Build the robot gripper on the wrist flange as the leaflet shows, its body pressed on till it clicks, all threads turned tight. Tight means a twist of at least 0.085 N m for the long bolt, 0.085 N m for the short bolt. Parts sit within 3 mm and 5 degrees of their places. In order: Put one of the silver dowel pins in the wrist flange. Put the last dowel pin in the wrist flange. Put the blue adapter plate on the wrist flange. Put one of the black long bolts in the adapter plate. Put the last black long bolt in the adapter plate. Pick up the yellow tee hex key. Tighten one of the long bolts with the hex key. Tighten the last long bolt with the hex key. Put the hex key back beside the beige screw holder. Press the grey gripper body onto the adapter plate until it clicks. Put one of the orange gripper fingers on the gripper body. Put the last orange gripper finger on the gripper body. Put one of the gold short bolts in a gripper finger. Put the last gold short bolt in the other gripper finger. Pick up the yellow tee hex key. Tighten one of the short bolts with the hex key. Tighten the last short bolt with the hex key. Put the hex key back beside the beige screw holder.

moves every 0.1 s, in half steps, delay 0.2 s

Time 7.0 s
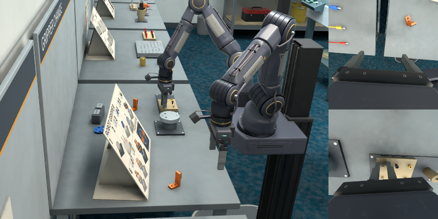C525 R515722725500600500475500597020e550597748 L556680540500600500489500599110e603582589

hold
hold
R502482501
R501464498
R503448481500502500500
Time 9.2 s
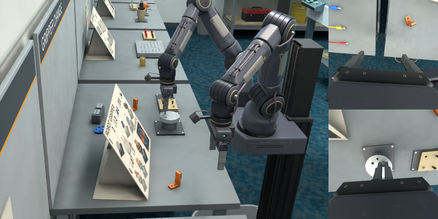C525 R516707681500600500489500599007e549593727 L556680540500600500489500599110e603582589

R502504504
R503506503
R503506503
R502506501
R502508501
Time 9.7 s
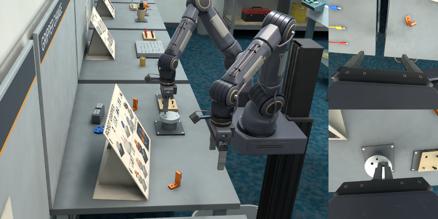C525 R516708682500600500489500599007e549593726 L556680540500600500489500599110e603582589

R502508501
R502506501
R502506501
R502508501
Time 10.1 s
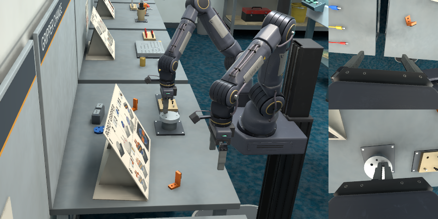C525 R516709682500600500489500599007e548594726 L556680540500600500489500599110e603582589

R503506503
R502504504
hold
hold
R502498501
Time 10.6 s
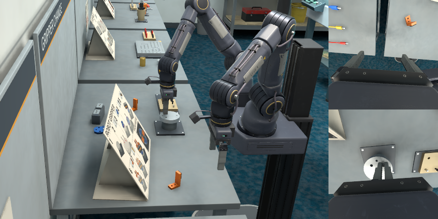C525 R516711681499600500489500599007e547594725 L557680540500600500489500599110e603582589

R502498501500500500511
hold
hold
hold
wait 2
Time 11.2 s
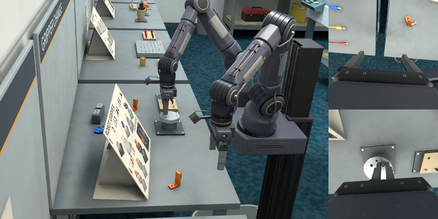C525 R516711681500600500489500599018e547594725 L556680540500600500489500599110e603582589

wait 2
R502482504
R504466508500500500503
R510466532500502500500
R516474558500506500500
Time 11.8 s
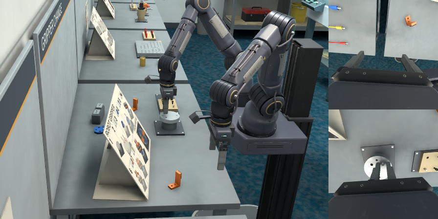C525 R516708682500600500489500599018e548594726 L556680540500600500489500599110e603582589

R522494579500508500500
R524510589500508500500
R524518592501508498500
R524518592501508498500
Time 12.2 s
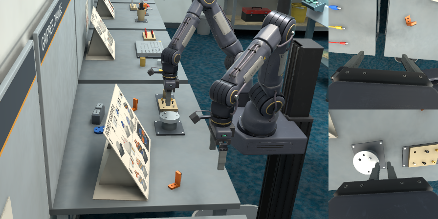C525 R520705695499600500493500600021e555589734 L557680540500600500489500599110e603582589

R526520596500508500500
R524520592500508500500
R522524579500508500500
R518530565500506500500
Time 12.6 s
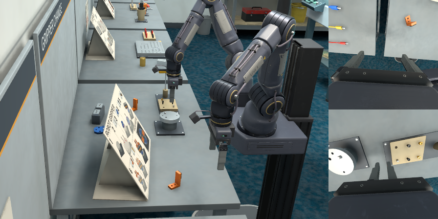C525 R524709715500600500499500600021e561588743 L556680540500600500489500599110e603582589

R512530539
R507526516
R503516505
hold
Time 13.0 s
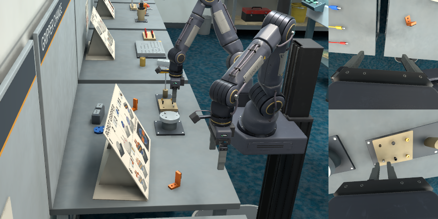C525 R527715726500600500502500600021e562589748 L556680540500600500489500599110e603582589

hold
hold
R501512498
R500524497
R500526500
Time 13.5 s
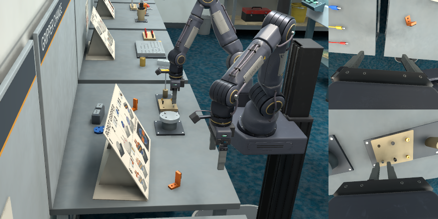C525 R527717726500600500503500600021e560590747 L556680540500600500489500599110e603582589

R502520501
hold
R503502500
hold
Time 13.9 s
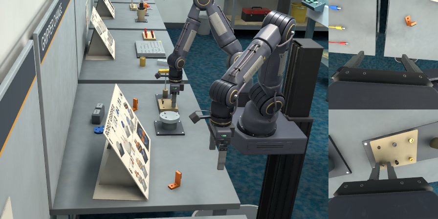C525 R527722726500600500503500600021e555593746 L556680540500600500489500599110e603582589

R502500501500500500479
hold
hold
hold
hold
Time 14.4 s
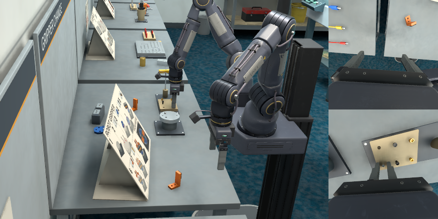C525 R527722726500600500502500600017e554593746 L556680540500600500489500599110e603582589

hold
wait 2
R502480501
R501460498
R499436489
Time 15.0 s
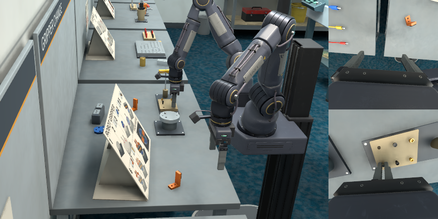C525 R527722726500600500503500600007e554593746 L556680540500600500489500599110e603582589

R496424473500498500500
R490434447500496500500
R485452422500494500500
R484472408500494500500e476504472
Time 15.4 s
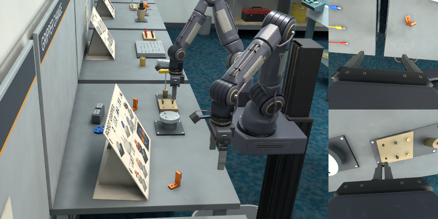C525 R526708722500600500502500600007e565587747 L557680540500600500489500599110e603582589

R482484404500494500500 L502498501
R482490404498492499500
R482492401498492499500
R484492402499492502500
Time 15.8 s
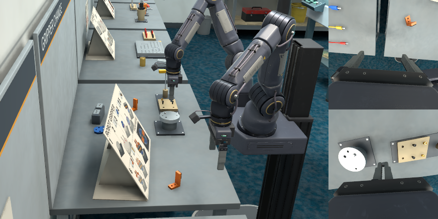C525 R522703702500600501497499600007e562587741 L556680540500600500489500599110e603582589

R484492402499492502500
R485502416499494502500
R486514427499494502500
R492524457
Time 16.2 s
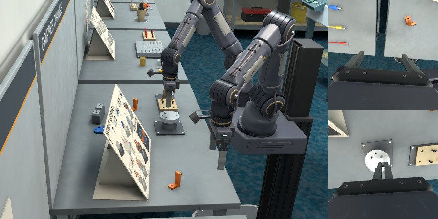C525 R519701680500600500491500600007e554590729 L557680540500600500489500599110e603582589

R499528486
R502518501
hold
hold
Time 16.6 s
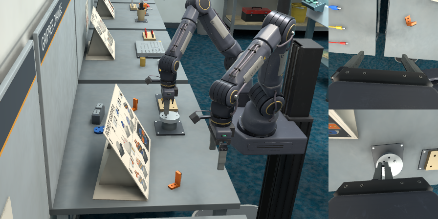C525 R517707672500600500489500599007e548594721 L556680540500600500489500599110e603582589

hold
R503500503
R502502504
R502506504
R503508503
R503508503
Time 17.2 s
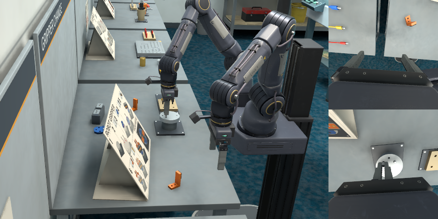C525 R517707672500600500489500599007e547594721 L557680540500600500489500599110e603582589

R502506501
R502506501
R502508501
R503508503
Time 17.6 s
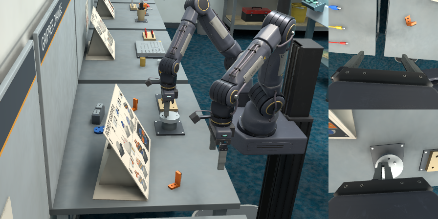C525 R517709673500600500489500599007e547595720 L557680540500600500489500599110e603582589

R503508503
R502506501
R502504501
R502506501
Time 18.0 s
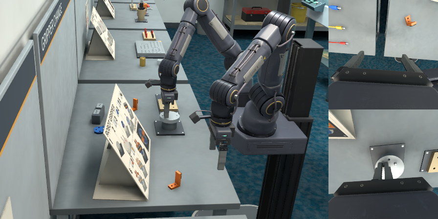C525 R517711673500600500489500599007e546595719 L556680540500600500489500599110e603582589

hold
hold
R502498501
R502498501500500500511
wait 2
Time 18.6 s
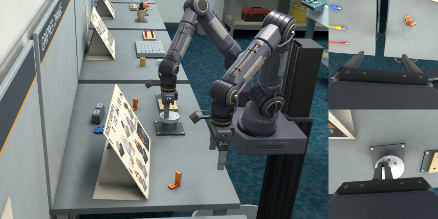C525 R517711673500600500489500599007e546596719 L556680540500600500489500599110e603582589

hold
hold
hold
R502486504
R502474504
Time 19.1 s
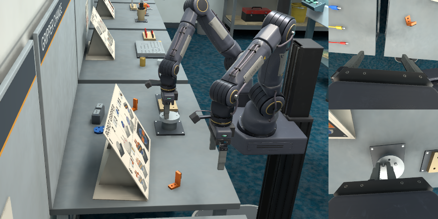C525 R517711672500600500489500599018e546596719 L557680540500600500489500599110e603582589

R502464501
R502458501
R502464501
R502476501498500499500
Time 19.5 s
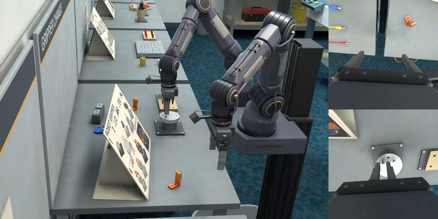C525 R517705673500600500489500599018e548593721 L557680540500600500489500599110e603582589

R502488501
hold
hold
B501501500
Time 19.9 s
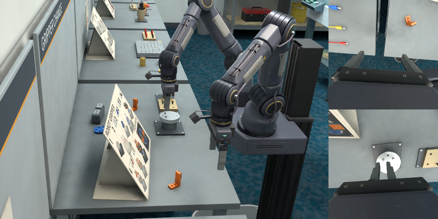C525 R517701673500600500489500599018e550592723 L556680540500600500489500599110e603582589

B506508500
B515519500
B524529500
B527533500
B524530500
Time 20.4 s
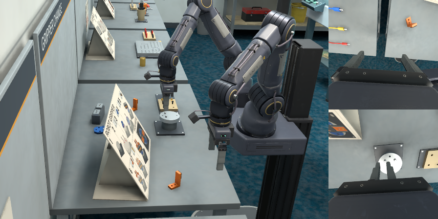C525 R515700670500600499489501599018e548592719 L555679537500600500489500599110e601582585

B515519500
hold
hold
hold
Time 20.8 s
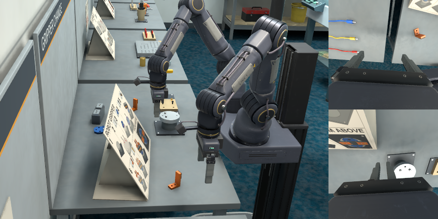C525 R506701655501600500489500599018e540592706 L545681522501600500489500599110e593582572

hold
hold
hold
hold
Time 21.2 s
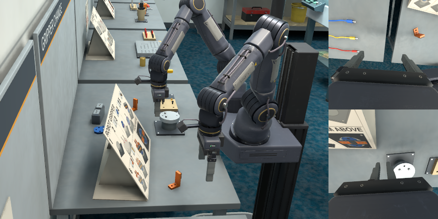C525 R507701656500600500489500599018e540592706 L546680523500600500489500599110e593582572

hold
hold
R502482501500482500540
R503462503500460500540
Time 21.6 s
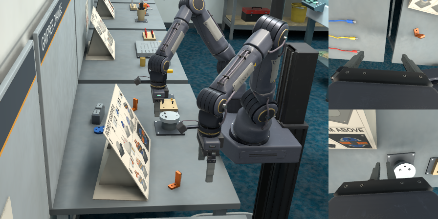C525 R506701655500600500489500599018e540592706 L546680523500600500489500599110e593582572

R505442507500434500540
R507438516500416500540
R509458539500406500540
R502486557500406500540
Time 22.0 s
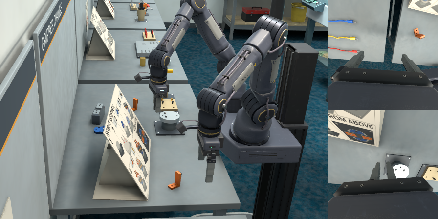C525 R507694656500600500462500592018e542590710 L546680523500600500489500599110e593582572

R461500546500422500540
R417502521500444500540
R395502506500454500533
R391502505500458500500
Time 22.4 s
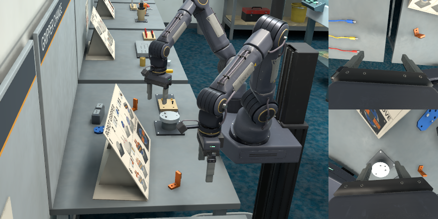C525 R506688664500600500416500555068e544590720 L546680523500600500489500599110e593582572

R394500504500460503500
R391500505500458503500
R394502504499458502500
R394506504499458502500
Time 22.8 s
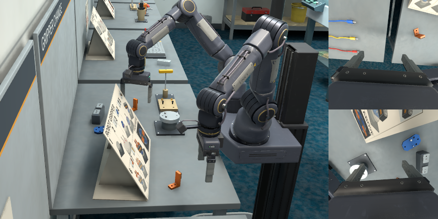C525 R480689665501600500402501519108e531601718 L546680523500600500489500599110e593582572

R400520504500462503500
R408538503502464501500
R435566502502474501500e456582471
R463590500500484503500
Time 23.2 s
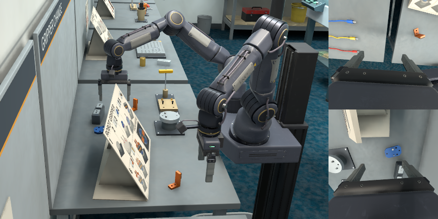C525 R457691666501600499401501488108e519615712 L546680523500600500489500599110e593582572

R485600503
R497590500
R502570501
R502546501
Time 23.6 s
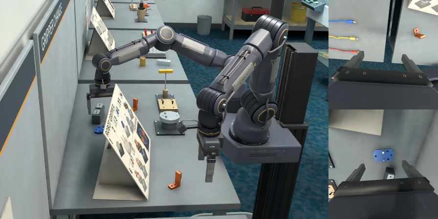C525 R447709666501600500403501475108e511631707 L546680523500600500489500599110e593582572

R502520501
hold
hold
R503510500
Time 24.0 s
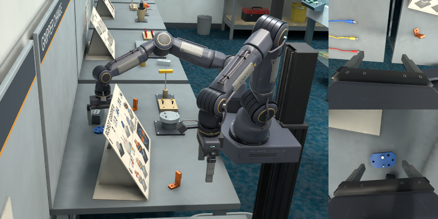C525 R447720666500600500403500475108e509636707 L546680523500600500489500599110e593582572

R504524498
R503530500
R502528501
R502522501
